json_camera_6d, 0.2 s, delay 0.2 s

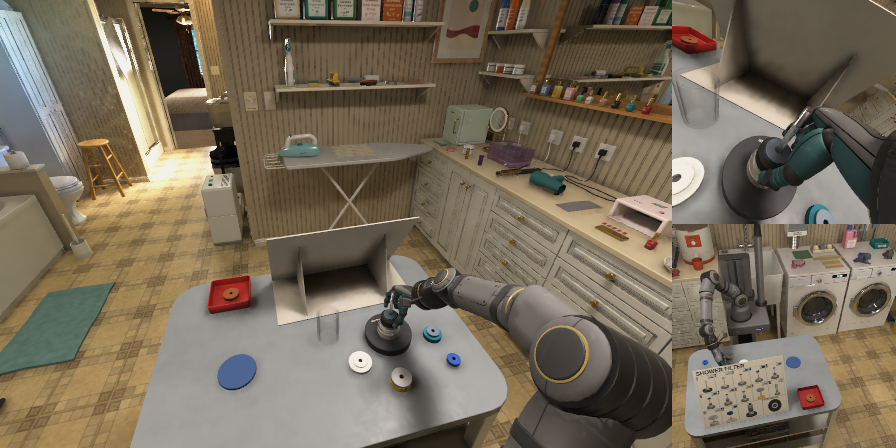R 141 230 768, -34 84 43, -18 -50 85, 38, tips 13 4 104, 12 74 105, 5 36 62. Base. Camera 1537, 0 -86 -51
{"arm": {"position": [0.141, 0.230, 0.768], "rotation": [-0.924, -0.207, -0.321, -0.181, -0.503, 0.845], "gripper": 0.038, "thumb": [0.013, 0.004, 0.104], "index": [0.012, 0.074, 0.105], "middle": [0.005, 0.036, 0.062]}, "base": [0.000, 0.000, 0.000]}

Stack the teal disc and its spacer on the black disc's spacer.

{"arm": {"position": [0.143, 0.175, 0.735], "rotation": [-0.928, -0.217, -0.304, -0.160, -0.505, 0.848], "gripper": 0.040, "thumb": [0.013, 0.003, 0.104], "index": [0.012, 0.076, 0.105], "middle": [0.005, 0.037, 0.061]}, "base": [0.000, 0.000, 0.000]}
